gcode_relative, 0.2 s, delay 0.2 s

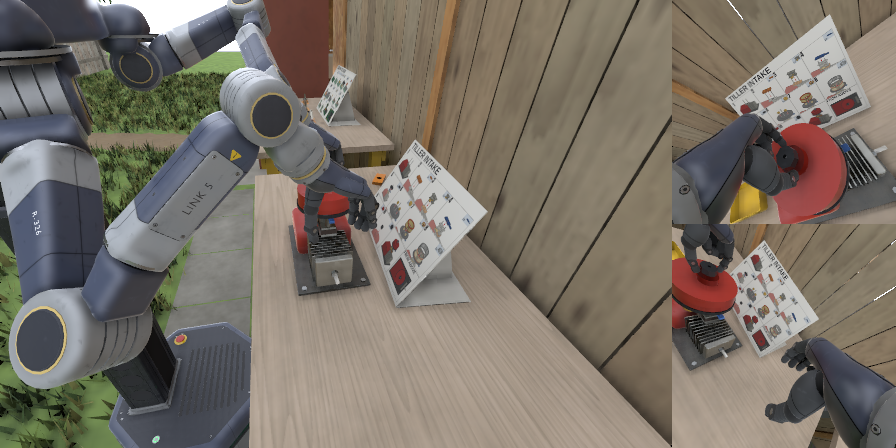R 466 -290 324, 0 0 -100, 91 42 0, 68, tips 15 5 124, 21 88 125, 4 88 125, -13 89 121, -28 91 109. L 504 10 279, 0 1 -100, -100 -9 0, 25, tips 15 -19 124, 15 -74 126, 7 -44 66, -10 -42 57, -22 -41 52. Base. Camera 380 -688 606, 18 81 -56, 98 -21 1

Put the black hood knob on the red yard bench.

T1 G91 G1 X0.1 Y0.3 Z0.0
T2 G91 G1 X-0.8 Y0.3 Z-0.5 A0.0 B0.2 C-14.4 S17.1
T2 M100 (thumb) -0.1 -2.7 0.0
T2 M100 (index) 0.0 3.5 0.0
T2 M100 (middle) 0.0 0.0 1.5
T2 M100 (ring) 0.0 1.0 2.9
T2 M100 (little) 0.6 0.5 2.3
